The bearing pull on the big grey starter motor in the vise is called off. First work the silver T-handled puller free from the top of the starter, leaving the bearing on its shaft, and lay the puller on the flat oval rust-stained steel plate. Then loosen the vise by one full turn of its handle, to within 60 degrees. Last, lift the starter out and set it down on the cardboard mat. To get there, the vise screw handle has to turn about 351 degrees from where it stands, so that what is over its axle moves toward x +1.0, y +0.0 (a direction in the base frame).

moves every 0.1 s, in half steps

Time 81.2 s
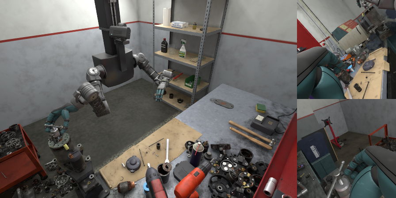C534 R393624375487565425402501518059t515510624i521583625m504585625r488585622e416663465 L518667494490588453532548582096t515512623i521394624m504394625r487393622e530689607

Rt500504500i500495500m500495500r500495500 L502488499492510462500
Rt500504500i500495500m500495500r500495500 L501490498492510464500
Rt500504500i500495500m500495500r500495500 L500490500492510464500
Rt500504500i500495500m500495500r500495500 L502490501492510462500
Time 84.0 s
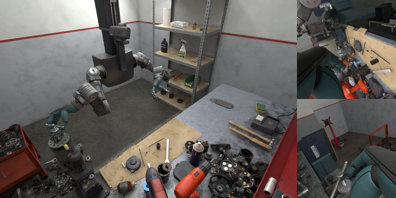C534 R394624374487565425402501518022t515527624i520563625m504565625r488560621e417663465 L524656493555538426583482553096t515512623i521394624m504394625r487393622e543675612

R518496497t501515496i500490497 L505490497495512461500e506490508
R520498497t501518495i500489496 L505492497497512462500
R520496497t501520494i500488496m500494498 L505492497496510463500
R520488497t502521494i500488496 L508492500496510463500
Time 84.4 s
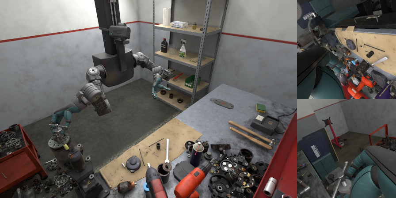C534 R397624373486564425402500518022t515527624i521562625m504565625r488560621e418661465 L525654492557523421580463547096t515512623i521394624m504394625r487393622e544672613

R518478497t503522493i499487496m501492497 L506490500497510462500
R514466496t502518495i499491497r500498499 L507490498497510462500
R516456496t503520494i499491497m501491497r500497499 L507492498497510462500
R532446497 L507490498496510463500
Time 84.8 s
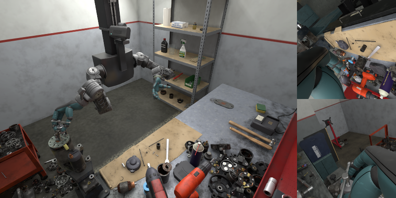C534 R401618372486564425402500518019t514529624i520559625m504565625r487560621e420655464 L526651492554503416568441543096t515512623i521394624m504394625r487393622e546669616

R551444502 L509492498498510464500
R571460521i500490497e547464516 L509490496498510462500
R581484542e558492531 L509490496498510462500
R589502559e554510536 L508490500498510462500
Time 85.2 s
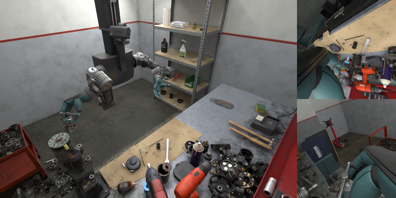C534 R412610375487564425402500518018t515529624i521559625m504565625r487559621e429648466 L527648491548489413555426539096t515512623i521394624m504394625r487393622e549665618

R586506562 L508488500498510462500
R584506562 L509490498498510462500
R579506558 L509490496498510462500
R552504538 L511490497500510463500
